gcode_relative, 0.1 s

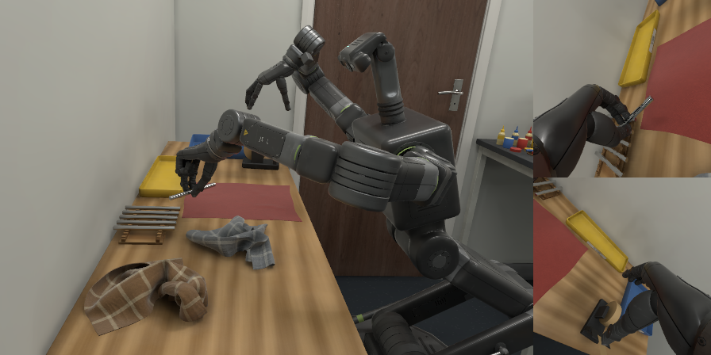R 413 -225 1023, 0 -18 -98, 100 0 0, 96, tips 15 -12 123, 21 106 124, 4 106 125, -13 107 122, -28 104 102. L 616 123 875, 27 -2 -96, -60 78 -19, 5, tips 16 -37 124, 23 -57 125, 6 -56 125, -10 -42 56, -22 -42 51. Base. Camera 539 1079 1231, -10 -94 -32, -100 8 6

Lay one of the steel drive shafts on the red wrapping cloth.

T2 G91 G1 X-8.1 Y-8.4 Z-2.5 A0.1 B0.1 C3.3 S0.0
